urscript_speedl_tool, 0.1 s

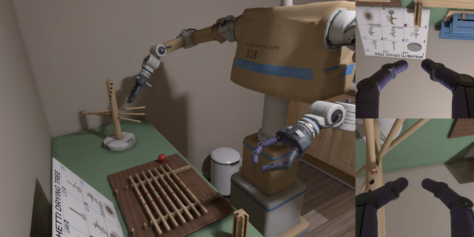R -270 381 1159, -52 74 -43, 42 -21 -88, 18, tips 0 -17 146, 0 17 146. L 206 370 528, -84 44 -33, 41 11 -91, 18, tips 0 17 146, 0 -17 146. Base. Camera 654, -2 39 92, 100 5 0

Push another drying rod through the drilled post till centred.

speedl(in_tool([0.048, 0.166, 0.024, -0.11, 0.13, -0.60]), a=5) # right
rq_move(218) # right
set_thumb([0.000, 0.000, 0.000]) # right
set_index([0.000, 0.000, 0.000]) # right
speedl(in_tool([0.000, 0.000, 0.000, 0.00, 0.00, 0.00]), a=5) # left
rq_move(218) # left
set_thumb([0.000, 0.000, 0.000]) # left
set_index([0.000, 0.000, 0.000]) # left
set_base([0.000, 0.000, 0.00])
